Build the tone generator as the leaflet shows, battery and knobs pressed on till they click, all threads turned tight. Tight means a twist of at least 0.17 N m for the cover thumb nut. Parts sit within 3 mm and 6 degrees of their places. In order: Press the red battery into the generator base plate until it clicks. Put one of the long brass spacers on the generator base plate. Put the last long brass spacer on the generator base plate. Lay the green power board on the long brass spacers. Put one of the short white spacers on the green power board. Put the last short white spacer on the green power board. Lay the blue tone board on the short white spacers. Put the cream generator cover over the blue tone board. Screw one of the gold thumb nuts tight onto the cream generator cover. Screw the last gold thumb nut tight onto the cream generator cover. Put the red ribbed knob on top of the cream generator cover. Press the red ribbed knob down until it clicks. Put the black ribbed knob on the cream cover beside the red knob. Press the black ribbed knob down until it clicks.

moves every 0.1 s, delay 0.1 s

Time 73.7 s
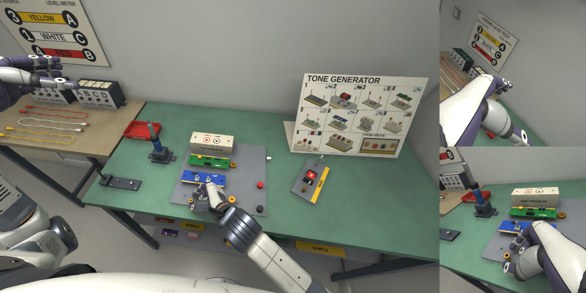C550 R476641315430571511516500599013t515527624i515567626m506544574r490540566l478539559e568636236 L414550346567533566568506427096t515512623i521394624m504394625r487393622l472396602e397618278

R497504500
R499501500
hold
hold
Rt500505500i500495500
hold
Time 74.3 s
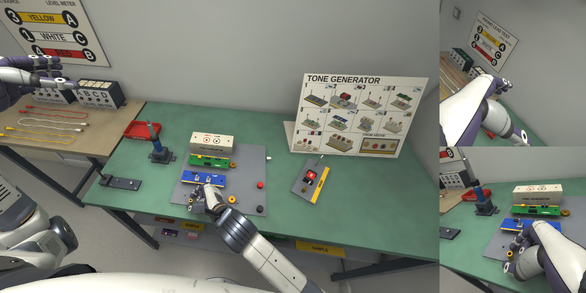C550 R475643315430571512516500599013t515527624i515566626m506544574r490540566l478539559e567636236 L414550346567533566568506427096t515512623i521394624m504394625r487393622l472396602e397618278

Ri500494500
Rt499504500i500494500
Rt499504500i500494500
Rt500504500i501494500
Rt500502500i500496499
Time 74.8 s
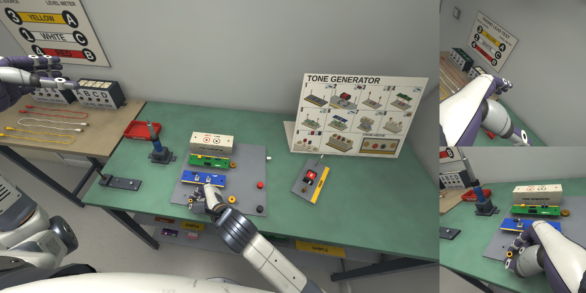C550 R475643315430571512516500599002t515533625i516558626m506544574r490540566l478539559e567636236 L414550346567533566568506427096t515512623i521394624m504394625r487393622l472396602e397618278

Rt501506498i501493497m500500499r500500499l501500499
Rt501511496i502489495m501500497r500500497l501500497
Rt501512496
R500498500t501512496i502489496m500500497r500500497l501500497
R500494500t501505499i501495499m500500497r500500497
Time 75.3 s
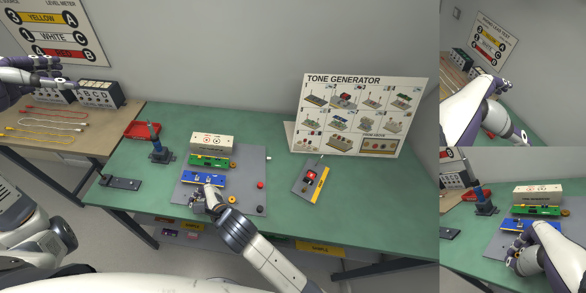C550 R475643315430571512516500599000t515539623i517551623m507544571r490540563l479539557e567636236 L414550346567533566568506427096t515512623i521394624m504394625r487393622l472396602e397618278

R501486500t501505498i501495498m500500497r500500497l500500498e501499508
R502477501t499499502i499502502m500500504r500500504l500500504
R502482501t499501502i499501502
Rt500502501i500499501l500500504
Rt500504500i500498500
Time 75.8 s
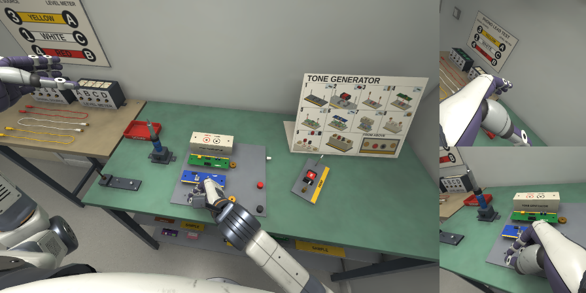C550 R475636315430571512516500599000t515539625i516553626m506544573r490540565l479539559e566636239 L414550346567533566568506427096t515512623i521394624m504394625r487393622l472396602e397618278

R500497500t500502499i500498499
R500487500t500497499i499503500
R500476500t501491499i499511500
R500464500t501490500i498518501
R500457500t500491500i499513499e485498523
